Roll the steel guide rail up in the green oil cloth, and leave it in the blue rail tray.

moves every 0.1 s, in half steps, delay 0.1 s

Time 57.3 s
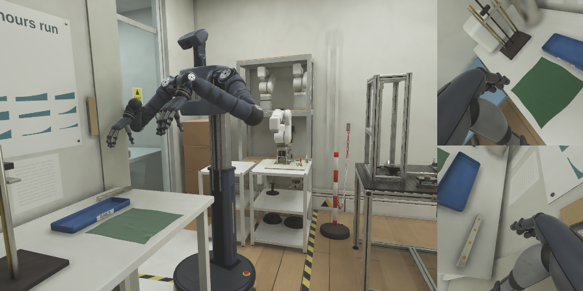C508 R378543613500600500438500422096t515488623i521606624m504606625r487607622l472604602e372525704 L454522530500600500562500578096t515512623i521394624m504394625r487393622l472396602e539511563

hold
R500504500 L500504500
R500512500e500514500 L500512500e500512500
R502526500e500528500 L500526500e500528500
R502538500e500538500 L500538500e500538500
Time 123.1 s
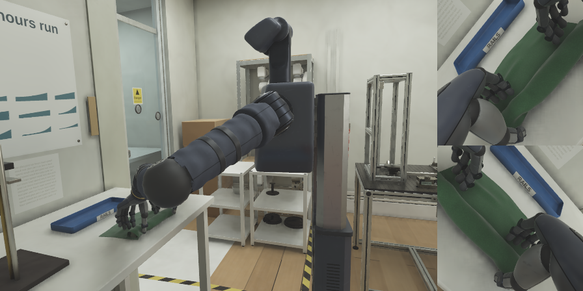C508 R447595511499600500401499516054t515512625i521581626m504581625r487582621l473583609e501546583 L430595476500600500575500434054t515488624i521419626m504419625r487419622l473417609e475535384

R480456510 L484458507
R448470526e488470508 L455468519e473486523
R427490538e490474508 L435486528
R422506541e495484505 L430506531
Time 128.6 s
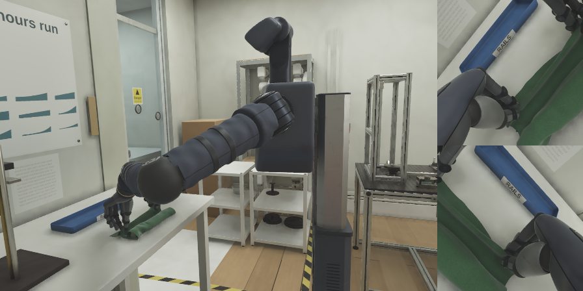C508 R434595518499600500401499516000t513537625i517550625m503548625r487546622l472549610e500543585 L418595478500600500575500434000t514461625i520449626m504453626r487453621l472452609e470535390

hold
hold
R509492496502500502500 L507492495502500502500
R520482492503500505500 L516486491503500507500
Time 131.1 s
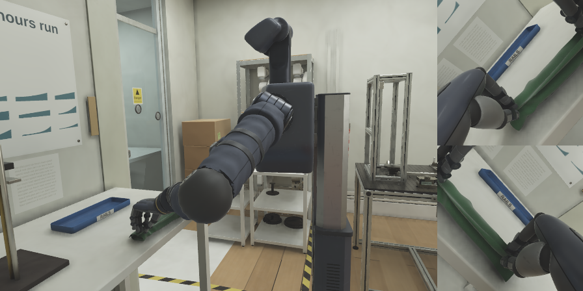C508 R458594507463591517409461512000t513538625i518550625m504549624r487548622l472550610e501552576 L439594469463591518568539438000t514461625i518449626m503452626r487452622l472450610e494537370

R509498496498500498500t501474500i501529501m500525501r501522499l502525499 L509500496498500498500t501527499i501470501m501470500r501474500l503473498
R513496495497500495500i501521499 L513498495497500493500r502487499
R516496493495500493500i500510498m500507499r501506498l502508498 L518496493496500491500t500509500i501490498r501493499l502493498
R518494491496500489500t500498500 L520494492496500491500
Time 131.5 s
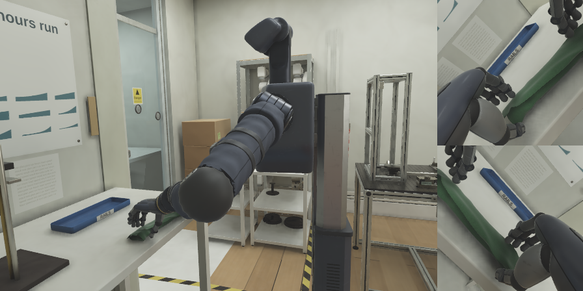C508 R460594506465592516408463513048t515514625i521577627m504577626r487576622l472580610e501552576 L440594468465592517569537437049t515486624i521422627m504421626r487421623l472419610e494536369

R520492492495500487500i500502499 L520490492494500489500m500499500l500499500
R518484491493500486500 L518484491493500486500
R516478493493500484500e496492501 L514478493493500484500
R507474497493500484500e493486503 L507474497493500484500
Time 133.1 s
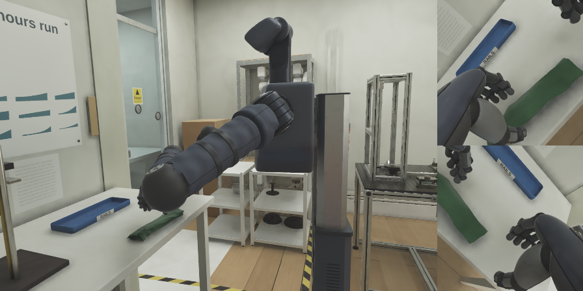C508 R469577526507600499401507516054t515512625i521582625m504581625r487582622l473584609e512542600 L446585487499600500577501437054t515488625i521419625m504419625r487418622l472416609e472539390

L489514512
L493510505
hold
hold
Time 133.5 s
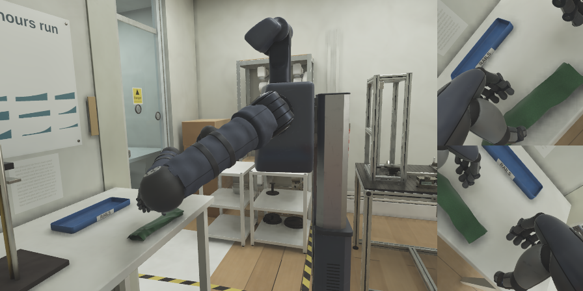C508 R469577526507600499401507516054t515512625i521582625m504581625r487582622l473584609e512542600 L444587490500600499577500437054t515488625i521419625m504419625r487418622l472416609e470541394

L500500500
hold
R495502493 L498498491
R483502472502502502500 L487490473
R469504451502504502500 L477482452498502498500
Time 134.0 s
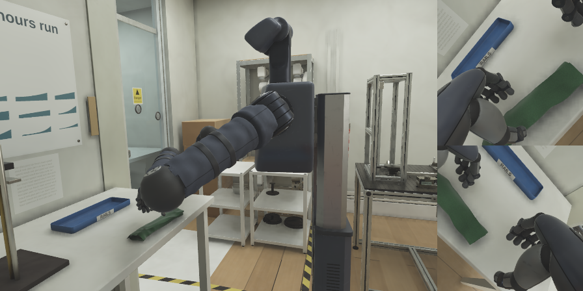C508 R468577525507600499402507516054t515512625i521582625m504581625r487582622l473584609e512542599 L444587489500600500577500437054t515488625i521419625m504419625r487418622l472416609e471540393

R455504430501506504500 L467476432499504496500
R447506418501506504500e443506419 L461474419499504496500
R448506416501506504500e446502413 L462474415496504497500
R447506418501508506500e453502413 L467476414496502497500
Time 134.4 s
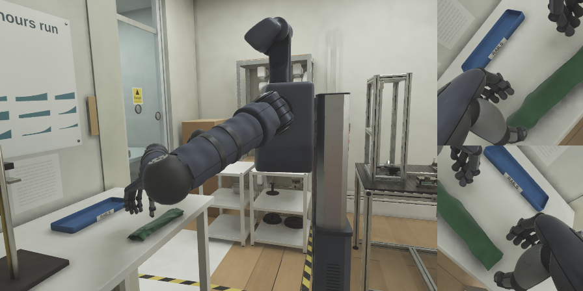C508 R458579510504600500402504520054t515512625i521582625m504581625r487582622l473584609e501544585 L436582474502600498576497435054t515488625i521419625m504419625r487418622l472416609e475533383

R449506418501508506500e461502412 L469480414497500495500
R452512427501506506500e471500421 L472484419
R462528447 L477488432498500498500
R475538470500502502500 L483492452
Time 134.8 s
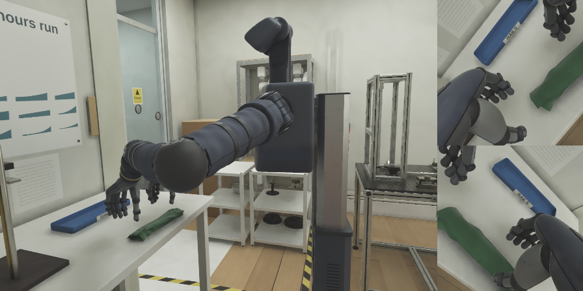C508 R447581493501600501403500525054t515512625i521582625m504581625r487582622l473584609e492544566 L430578456504600496575494434054t515488625i521419625m504419625r487418622l472416609e483524372

R487538491 L492496478
R495530503 L499498496
R499516504
hold
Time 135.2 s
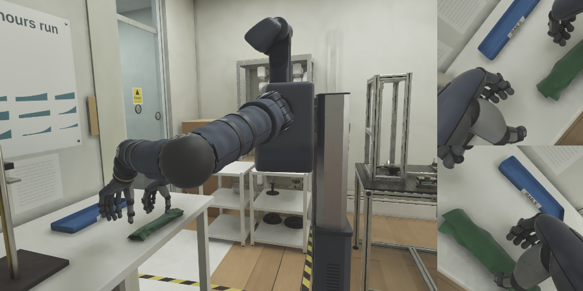C508 R444588491500600500403500525054t515512625i521582625m504581625r487582622l473584609e493547562 L428577451505600496575494434054t515488625i521419625m504419625r487418622l472416609e487521369

hold
hold
R500518502t500505500i500495500m500495500r500495500l500495500
R500538502
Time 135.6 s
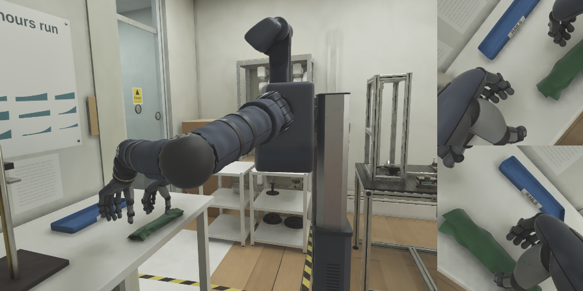C508 R444589491500600500403500525054t515513625i521581625m504581625r487582622l473583609e493547562 L428577451505600496575494434054t515488625i521419625m504419625r487418622l472416609e487521369

R500544500t500505500i500495500m500495500r500495500l500495500
R500538500t500505500i500495500m500495500r500495500l500495500
R500528500t500504500i500495500m500495500r500495500l500495500e504506501
R502520500t500505500i500495500m500495500r500495500l500495500
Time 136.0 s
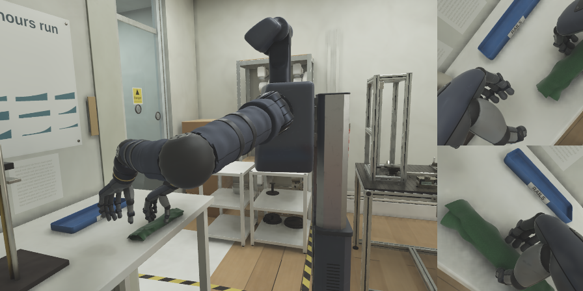C508 R444597491500600500403500525040t515519625i521574625m504574625r487574622l473576609e495551561 L428577451505600496575494434054t515488625i521419625m504419625r487418622l472416609e487521369

R500510500t500505500i500495500m500495500r500495500l500495500
Rt500505500i500495500m500495500r500495500l500495500
R502500500t500505500i500495500m500495500r500494500l500495500
Rt500505500i500494500m500495500r500494500l500495500
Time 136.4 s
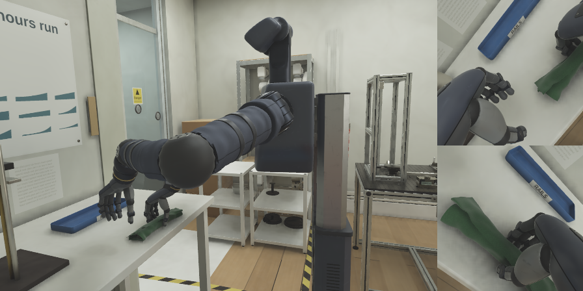C508 R444599491500600500403500525029t515525625i521569626m504568625r487568622l472570609e495551561 L428577451505600496575494434054t515488625i521419625m504419625r487418622l472416609e487521369

Rt500506500i500494500m500495500r500494500l500495500
Rt500507499i500493499m500494499r500494500l500495500
Rt500503499i500497499m500493499r500494500l500495500
Rr501494500l500495500
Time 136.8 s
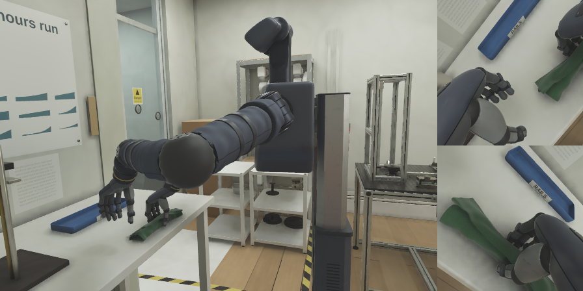C508 R444599491500600500403500525026t515526625i521567626m504564626r487561622l472563609e495551562 L428577451505600496575494434054t515488625i521419625m504419625r487418622l472416609e487521369

Rm500493499r501493499l500495500
Rt500513497i500494498m500497498r500499499l500499500
Rt502529491i499486496m501494497r500500499
Rt504543482i499479493m501490495
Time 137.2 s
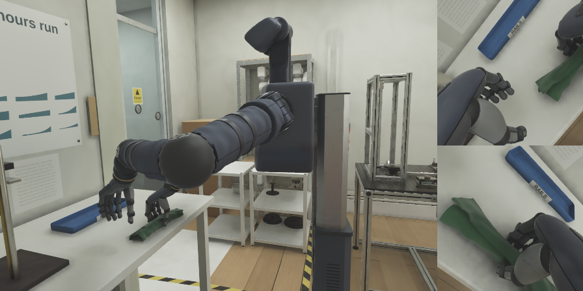C508 R444599491500600500403500525025t516524625i521566625m503562626r487559622l472559609e495551562 L428577451505600496575494434054t515488625i521419625m504419625r487418622l472416609e487521369

Rt505545479i499477492m501488495
hold
Rt504543479i500476491r501492497
Rt504544479i500475491m501486495l500499500
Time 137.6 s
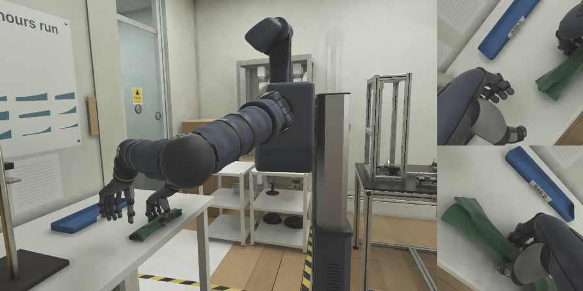C508 R445599491500600500403499525022t517528625i520566626m504563626r487561622l472559609e495551562 L428577451505600496575494434054t515488625i521419625m504419625r487418622l472416609e487521369

Rm500485494r501493497
Ri499474490l500498500
Rt503545478
R495502503500500502500
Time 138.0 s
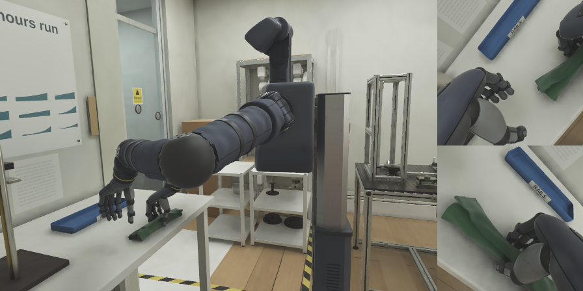C508 R445599491499600501403499526022t519527625i523566626m503562626r487559622l472558609e495551561 L428577451505600496575494434054t515488625i521419625m504419625r487418622l472416609e487521369

R493498503504500509500
R491494504509500518500
R489488506513500525500m501486494
R489482506516500530500
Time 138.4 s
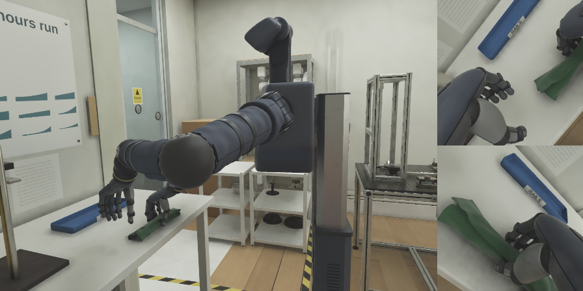C508 R443599492490599505404489525022t519526625i524565626m503562626r487559622l472557609e495551561 L428577451505600496575494434054t515488625i521419625m504419625r487418622l472416609e487521369

R489474504516500532500i496475490l501499500
R493472503516500534500t502547477e488486489
R494472501516500534500m501486494
R494472501518500532500
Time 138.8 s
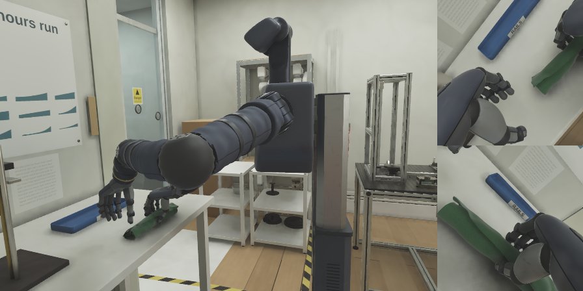C508 R440595493468593517409464522022t519527625i523565626m503561626r487559622l473557609e494550559 L428577451505600496575494434054t515488625i521419625m504419625r487418622l472416609e487521369

R496470501518500532500i497474490
R497472504516500532500e502508488
R497474504516500532500t502547477m501485494e510520490
R497478504516500532500l500499500e515524489
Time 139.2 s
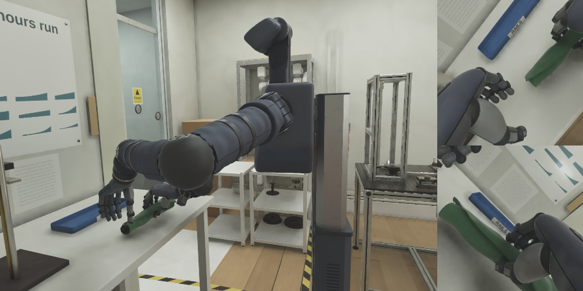C508 R438589494447580528420442516021t519527625i523565626m503561626r487559621l473557609e493549556 L428577451505600496575494434054t515488625i521419625m504419625r487418622l472416609e487521369

R495476503516500532500i497474489e513520488
R496478501516500532500i497473489e512520490
R495478503516500532500e512520490
R497478504516500532500e514520493
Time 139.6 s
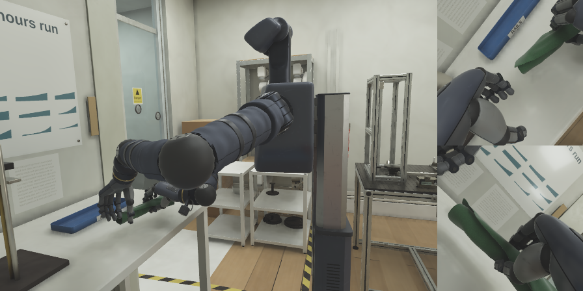C508 R436584495430562537436423508019t523529625i515565626m502560626r488556620l473556609e496554554 L428577451505600496575494434054t515488625i521419625m504419625r487418622l472416609e487521369

R497474504516500532500t498545477l500499500e511516494
R497476504518500532500e512516492
R495478503518500534500m502486493e514516493
R493478503516500532500t493539480m502487494e513516495
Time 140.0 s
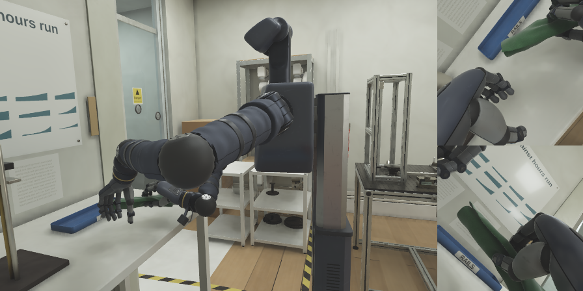C508 R435578496419538543456410498000t526548619i516556624m503552623r488553619l473555609e498558552 L428577451505600496575494434054t515488625i521419625m504419625r487418622l472416609e487521369

R493484503516498530500t495522487l500499500e513518495
R493482503514498529500t495522487e511516494
R495486505513500525500i504479492l500499500e513516497
R497488504509500518500t495522487m500498500l500499500e511512496
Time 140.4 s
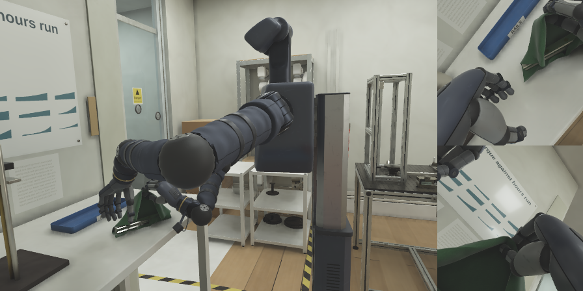C508 R433574497412515546477404487000t525551618i516558624m504546620r488553619l473554609e501561551 L428577451505600496575494434054t515488625i521419625m504419625r487418622l472416609e487521369

Ri504478491
R500500502t496522486l500499500
Rt496523485i504477490m500498499l500498500
Rt495523486
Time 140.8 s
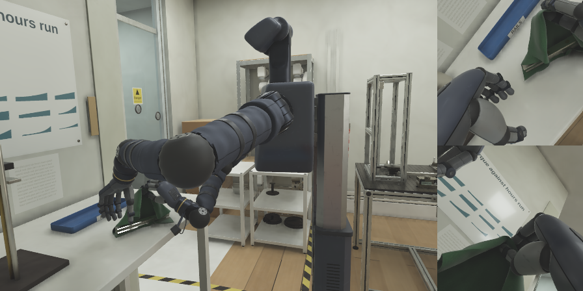C508 R432573497412509546482403484000t526552619i516558625m504545620r488553619l473553609e503563551 L428577451505600496575494434054t515488625i521419625m504419625r487418622l472416609e487521369

Ri503476490
hold
Rt495523485i502475489
Rt494524485m501499500l500499500
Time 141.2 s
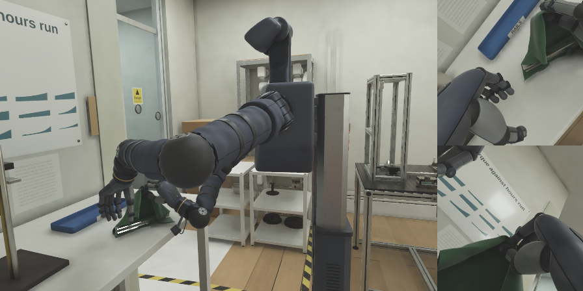C508 R432573497412509546482403484000t527552619i518559626m504544620r488553619l473551609e503563551 L428577451505600496575494434054t515488625i521419625m504419625r487418622l472416609e487521369

hold
hold
Ri501474489
hold
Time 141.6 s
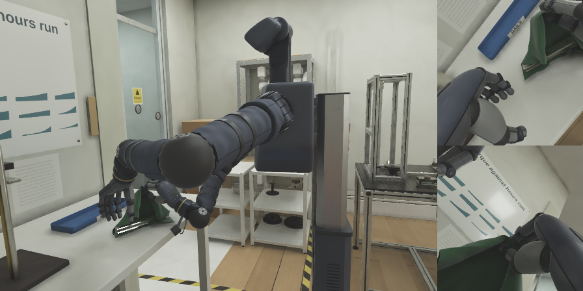C508 R432573497412509546482403484000t527552619i519559626m505543620r488553619l473550609e503563551 L428577451505600496575494434054t515488625i521419625m504419625r487418622l472416609e487521369

hold
hold
Rm500499500
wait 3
R495500503498500491500e507508507
R488498508491498482500e513514517
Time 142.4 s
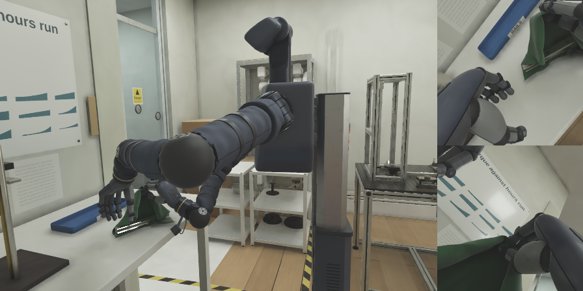C508 R432573497412509546482403484000t528552619i520559626m505542620r488553619l473550609e503563551 L428577451505600496575494434054t515488625i521419625m504419625r487418622l472416609e487521369

R481496512487498475500e509508524
R476496516486498471500
R474496515484496468500
R474496515484496468500
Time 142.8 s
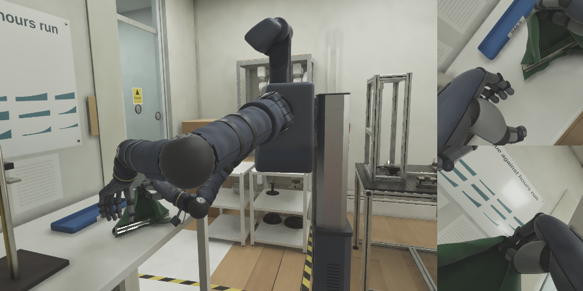C508 R429573500415528544465407492000t528552619i520559626m505542620r488553619l473550609e504564555 L428577451505600496575494434054t515488625i521419625m504419625r487418622l472416609e487521369

R474498517484496466500
R474500517484496466500
R476502518484496466500e494486521
R476506520484498466500e490482520
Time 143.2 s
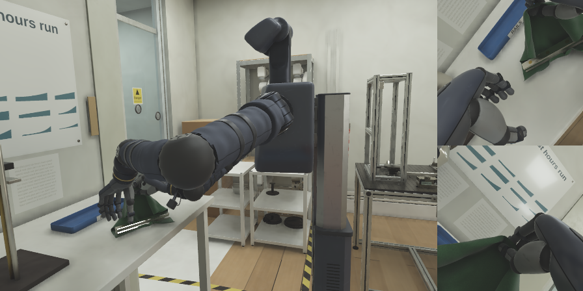C508 R423574503424553537443418501000t528552619i520559626m505542620r488553619l473550609e504563561 L428577451505600496575494434054t515488625i521419625m504419625r487418622l472416609e487521369

R474508519486498467500e485476522
R473510521486496467500e488478520
R473510521486496467500e490480518
R475514521487496465500
